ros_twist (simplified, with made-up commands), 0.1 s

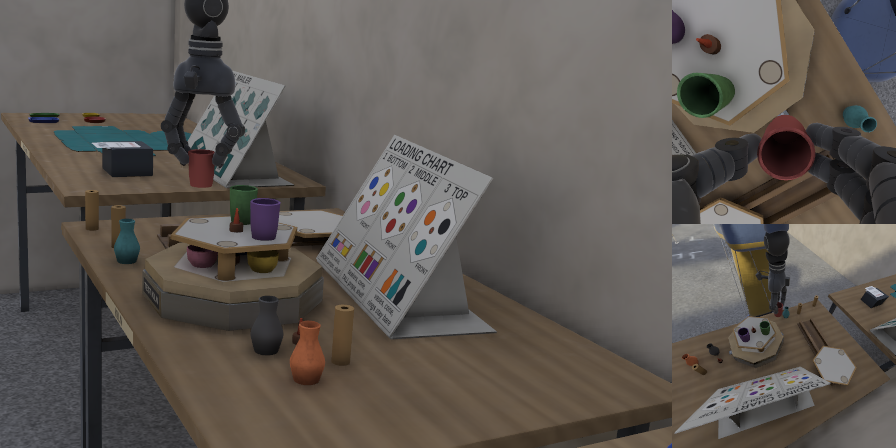R 610 -80 231, 0 1 -100, -77 63 0, 38, tips 0 -31 176, 15 29 177, -15 31 178. Base. Camera 151 -1544 507, 44 86 -25, 90 -44 7

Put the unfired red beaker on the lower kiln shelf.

twist: {linear: {x: -0.068, y: -0.223, z: 0.029}, angular: {x: 0.01, y: 0.00, z: -0.11}}
gripper: {position: 0.023}
thumb: {thumb_x: 0.000, thumb_y: 0.000, thumb_z: 0.000}
index: {index_x: 0.000, index_y: 0.000, index_z: 0.000}
middle: {middle_x: 0.000, middle_y: 0.000, middle_z: 0.000}
cmd_vel: {linear: {x: 0.000, y: 0.000}, angular: {z: 0.00}}
